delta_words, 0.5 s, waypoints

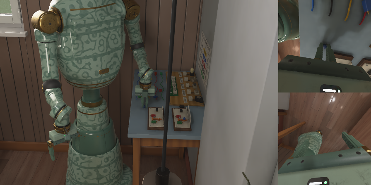R -310 910 1144, 0 100 0, -78 0 -62, 110. L 50 957 1651, 0 100 0, 100 0 -3, 12. Base. Camera 972, 1 47 88, 100 -2 0

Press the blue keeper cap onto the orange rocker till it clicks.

R right 0 L right 2 up 22 near 2 cw 1 close 12 B500500500
